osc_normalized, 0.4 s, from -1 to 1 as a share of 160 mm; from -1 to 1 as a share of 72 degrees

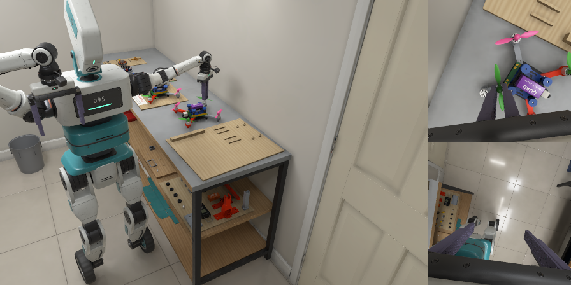R 318 -194 403, 0 0 -100, 0 -100 0, 128. L -112 735 105, 1 -1 -100, 48 -88 1, 15. Base. Camera 1459 -402 1020, -66 52 -54, 60 80 3

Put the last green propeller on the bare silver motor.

[0.000, 0.000, 0.000, 0.000, 0.000, 0.000, -1.00, -0.318, 0.126, -0.070, -0.003, 0.002, 0.068, 0.99, 0.000, 0.000, 0.000]
